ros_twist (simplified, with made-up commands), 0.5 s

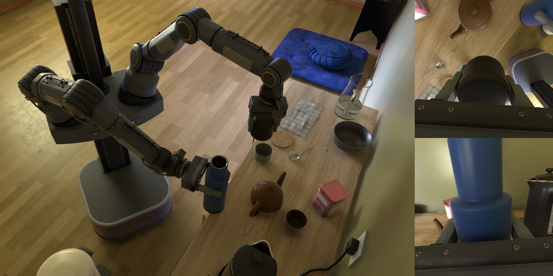R 656 221 182, 77 63 0, 63 -77 0, 72. L 577 408 283, 0 0 -100, -44 -90 0, 72. Camera 1129 -126 1062, -57 34 -75, 46 89 5

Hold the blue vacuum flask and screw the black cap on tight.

right_twist: {linear: {x: -0.181, y: 0.122, z: 0.000}, angular: {x: 0.00, y: -0.01, z: 0.15}}
right_gripper: {position: 0.062}
left_twist: {linear: {x: -0.047, y: -0.126, z: 0.119}, angular: {x: 0.01, y: 0.00, z: 0.40}}
left_gripper: {position: 0.062}
